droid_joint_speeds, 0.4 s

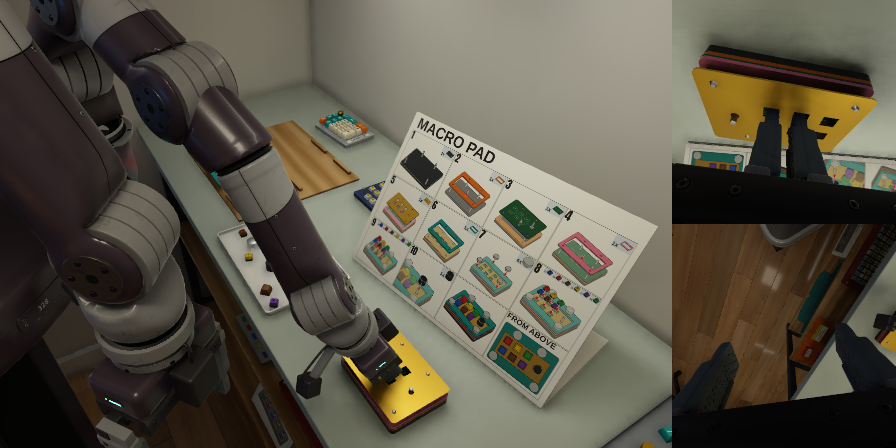R joints 0 10 18 130 0 22 17, 327 -190 241, -1 0 -100, 30 95 0, 94. L joints -30 46 63 38 -51 33 111, 516 37 44, 36 28 -89, -60 80 0, 12. Torso joints 861. Base. Camera 501 -426 683, -10 77 -63, 99 12 -1

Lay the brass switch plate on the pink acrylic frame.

[0.00, 0.01, 0.00, -0.01, 0.00, 0.00, 0.00, 0.00, 0.01, 0.06, -0.02, -0.03, 0.00, -0.01, 0.00, 1.00, 0.000, 0.000, 0.000, 0.000]
